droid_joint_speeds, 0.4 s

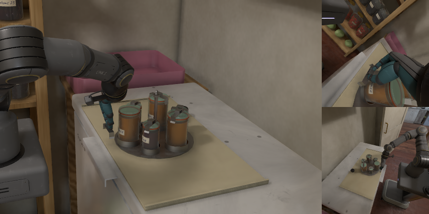R joints -98 -58 -92 132 -33 41 -68, 367 72 70, 12 0 -99, 1 100 0, 6, tips 13 26 104, 13 52 105, 6 37 56. Torso joints 554. Base. Camera 71 -927 562, 38 84 -39, 92 -39 5

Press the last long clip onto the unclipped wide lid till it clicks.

[0.14, 0.09, 0.54, -0.30, 0.30, 0.50, 0.10, 1.00, 0.000, 0.000, 0.000, 0.000, 0.000, 0.000, 0.000, 0.000, -0.003, 0.000, 0.000, 0.000, 0.000]
